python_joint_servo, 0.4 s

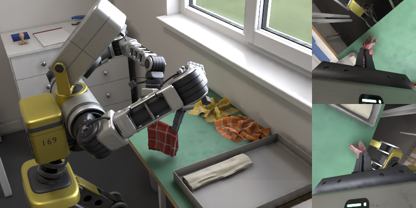R joints 122 21 -122 95 -43 91 113, 359 -111 140, -43 -13 -89, -73 -53 43, 3. L joints 100 24 -89 111 117 -70 32, 306 -37 142, -26 -36 -89, 73 53 -43, 4. Torso joints 297. Base. Camera -143 -1078 875, 35 79 -50, 90 -43 -5
right.servo_j([2.129, 0.375, -2.127, 1.662, -0.743, 1.583, 1.974])
right.gripper.move(0.003)
left.servo_j([1.748, 0.421, -1.562, 1.940, 2.046, -1.228, 0.558])
left.gripper.move(0.004)
torso.move(0.297)
base.move(0.000, 0.000, 0.000)

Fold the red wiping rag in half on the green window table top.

right.servo_j([2.116, 0.357, -2.128, 1.647, -0.750, 1.634, 1.924])
right.gripper.move(0.000)
left.servo_j([1.735, 0.424, -1.561, 1.971, 2.040, -1.166, 0.649])
left.gripper.move(0.000)
